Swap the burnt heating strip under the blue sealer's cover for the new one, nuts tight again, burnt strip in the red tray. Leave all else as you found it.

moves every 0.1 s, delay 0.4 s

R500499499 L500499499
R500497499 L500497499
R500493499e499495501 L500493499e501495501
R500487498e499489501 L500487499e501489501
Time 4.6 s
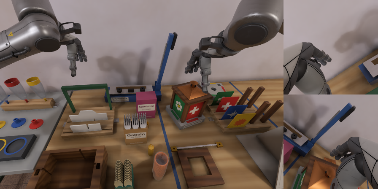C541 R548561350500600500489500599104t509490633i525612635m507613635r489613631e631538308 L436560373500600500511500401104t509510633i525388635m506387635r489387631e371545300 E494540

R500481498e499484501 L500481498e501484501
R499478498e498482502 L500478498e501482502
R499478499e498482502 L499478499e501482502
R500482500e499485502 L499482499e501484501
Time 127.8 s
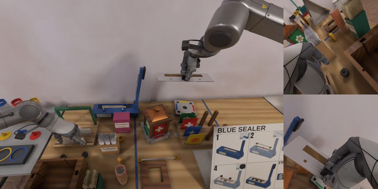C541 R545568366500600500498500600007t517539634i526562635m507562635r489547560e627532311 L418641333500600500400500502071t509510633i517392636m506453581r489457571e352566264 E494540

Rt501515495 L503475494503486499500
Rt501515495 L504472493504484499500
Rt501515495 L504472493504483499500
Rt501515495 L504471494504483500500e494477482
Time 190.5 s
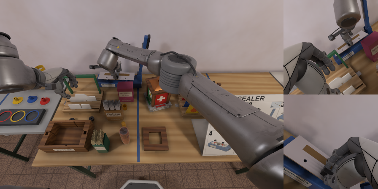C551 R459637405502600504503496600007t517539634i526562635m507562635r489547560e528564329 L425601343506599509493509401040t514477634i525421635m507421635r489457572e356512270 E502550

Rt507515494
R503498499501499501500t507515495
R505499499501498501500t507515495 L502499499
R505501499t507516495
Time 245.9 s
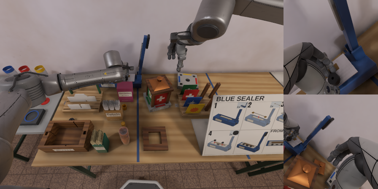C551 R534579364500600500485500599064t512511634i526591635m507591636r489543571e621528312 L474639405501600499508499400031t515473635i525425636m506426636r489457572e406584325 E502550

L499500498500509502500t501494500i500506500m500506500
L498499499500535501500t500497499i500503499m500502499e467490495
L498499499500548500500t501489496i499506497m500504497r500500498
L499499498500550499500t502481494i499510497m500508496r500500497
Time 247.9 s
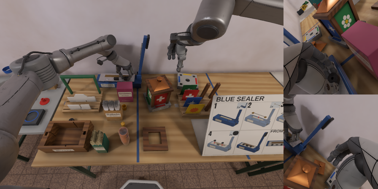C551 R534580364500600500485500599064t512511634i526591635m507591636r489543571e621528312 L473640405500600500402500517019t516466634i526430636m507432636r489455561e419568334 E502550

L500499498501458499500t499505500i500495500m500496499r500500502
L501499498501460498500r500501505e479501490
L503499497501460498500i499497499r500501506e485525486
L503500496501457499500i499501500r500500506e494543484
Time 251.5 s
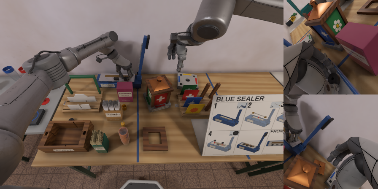C551 R534579364500600500485500599064t512511634i526591635m507591636r489543571e621528312 L473640405501600500403501526023t515468634i525428636m506430635r489456562e422568335 E502550

L498499498501474501500i500501500r500501506e464499492
L498499498500459500500t500501501m500499501r500501506
L498499497500455499500t500501500r500500505
L499499497501458499500
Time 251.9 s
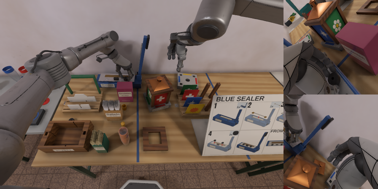C551 R534580364500600500485500599064t512511634i526591635m507591636r489543571e621528312 L474640405500600500403500525029t515471633i525425636m506427634r489456562e420568335 E502550

L501499497501460499500
L502499497501461499500r500500501e483514488
L503499497501460499500e490538484
L501500498501454499500
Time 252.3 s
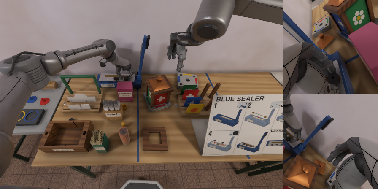C551 R534579364500600500485500599064t512511634i526591635m507591636r489543571e622528312 L473640405499600499405498470031t515473634i525425636m506425635r489457570e402565329 E502550

L500499499502448500500
L501499499502444500500
L502499499502444500500
L502499499501444501500
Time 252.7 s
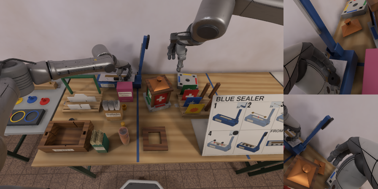C551 R534579364500600500485500599064t512511634i526591635m507591636r489543571e621528312 L473640405499600498438498422031t515473634i525425636m506425635r489456571e396575323 E502550

L501499499500448501500t500498500i500504500m500503500
L501499499501461501500t501495500i500507500m500506500
L501499498501483502500t501492501i500510500m500509500e521501505
L499499498500515502500t501496501i500506500
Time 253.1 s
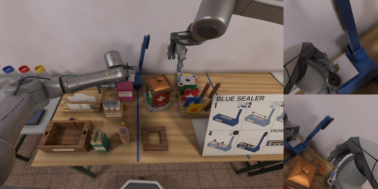C551 R534579364500600500485500599064t512511634i526591635m507591636r489543571e621528312 L473639405501600499513499401031t515473634i525425636m506425635r489456571e409588323 E502550

L498499499500541501500t500499499i500503499m500501499
L498500499500552500500t501490496i499506497m500503497r500500499e456484492
L499499498500554499500t502482494i498510497m500506497r500500497
L499498499500555499500t502478493i498511496m500509496
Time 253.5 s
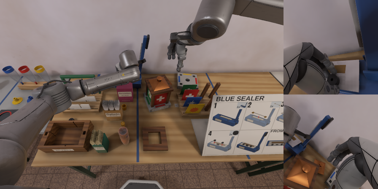C551 R534580364500600500485500599064t512511634i526591635m507591636r489543571e621528312 L474640405500600500552500414022t515469635i526432636m506431636r489456571e415590325 E502550

L498498499500550499500t501486496i499507498m500506498r500500499
L500498499500538498500t500498500i500503499m500499500r500500502e490474505
L501497499500524498500t500503501i500502500m500497501
L501497499500511499500i500502499m500497500
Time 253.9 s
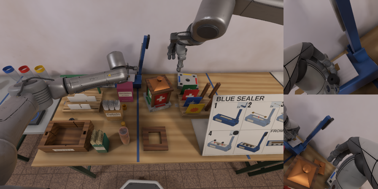C551 R534579364500600500485500599064t512511634i526591635m507591636r489543571e621528312 L474640405498600499470499405018t516467634i526432636m506434634r489456569e399581322 E502550

Lt500502500i500501499m500498500
Li500500499m500498500
Lt499504499i500496500m500495500
Lt499506500i499491500m500492501
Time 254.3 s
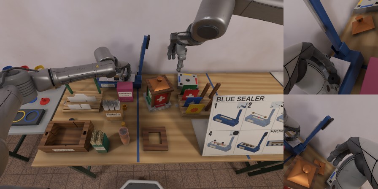C551 R534580364500600500485500599064t512511634i526591635m507591636r489543571e621528312 L473640405500600500437500423022t515470634i526430636m506432635r489456570e396574323 E502550

hold
Lt500502500i500496500m501496500r500500501
Lt501497500i500502500m501502500
Lt501493500i500506500m500506500
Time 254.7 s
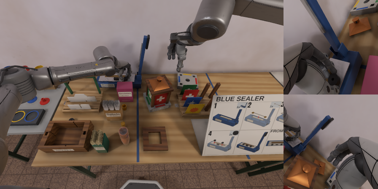C551 R534580364500600500485500599064t512511634i526591635m507591636r489543571e621528312 L474640405500600500436500423029t515473634i526428635m506428635r489456571e396574323 E502550

Lt502490500i500509500m500509500
Lt502489500i500510500m500510500
Lt500498500i500510500
Lt500494498i499502499m500501499r500500499
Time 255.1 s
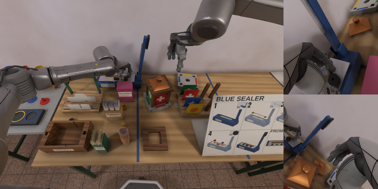C551 R534580364500600500485500599064t512511634i526591635m507591636r489543571e621528312 L474640405500600500436500423034t514474634i526424635m507424635r489456571e396574323 E502550

Lt501485495i498504497m500504496r500500497
Lt502478492i498507496m499507495
L499499499501502500500t502480493r500500497
L500499499501512500500t502480494i499510497m500510497r500500497
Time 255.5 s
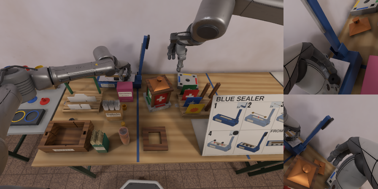C551 R534580364500600500485500599064t512511634i526591635m507591636r489543571e621528312 L474639405500600500436500423021t515470635i526432636m507432636r489456571e396574323 E502550

L500499499500524500500t501484496i499508498m500507498
L500499500500526500500t500494499i499503499m500503499r500500501
L500498499500522500500t500501500i499500500m500499500r500500502
L501498498500513500500
